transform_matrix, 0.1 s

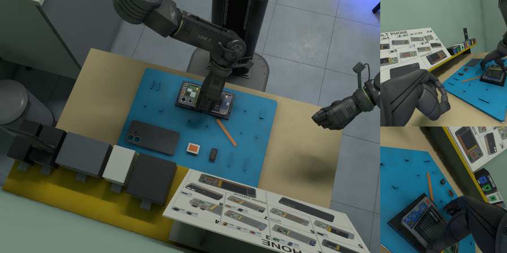R 420 18 47, 1 -22 -97, 100 1 0, 76, tips 13 -5 105, 17 83 106, 3 83 105, -11 84 102, -23 83 88. L 433 323 144, 0 -51 -86, -86 44 -25, 0, tips 15 -34 90, 16 -43 92, 6 -37 57, -8 -35 51, -18 -34 46. Base. Camera 855 113 1068, -30 -12 -95, -28 96 -3
right matrix: -0.005 1.000 0.006 0.420 0.975 0.006 -0.224 0.018 -0.224 0.004 -0.975 0.047; gripper: 0.076; thumb: 0.013 -0.005 0.105; index: 0.017 0.083 0.106; middle: 0.003 0.083 0.105; ring: -0.011 0.084 0.102; little: -0.023 0.083 0.088
left matrix: -0.505 -0.863 -0.001 0.433 -0.745 0.436 -0.505 0.323 0.436 -0.255 -0.863 0.144; gripper: 0.000; thumb: 0.015 -0.034 0.090; index: 0.016 -0.043 0.092; middle: 0.006 -0.037 0.057; ring: -0.008 -0.035 0.051; little: -0.018 -0.034 0.046
base: 0.000 0.000 0.000

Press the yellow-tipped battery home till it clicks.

right matrix: -0.005 1.000 0.005 0.420 0.974 0.006 -0.225 0.018 -0.225 0.003 -0.974 0.052; thumb: 0.013 -0.006 0.105; index: 0.017 0.083 0.105; middle: 0.003 0.084 0.105; ring: -0.010 0.084 0.102
left matrix: -0.505 -0.863 -0.001 0.433 -0.745 0.436 -0.505 0.323 0.436 -0.254 -0.863 0.144; thumb: 0.015 -0.036 0.089; index: 0.017 -0.041 0.090; middle: 0.006 -0.037 0.056
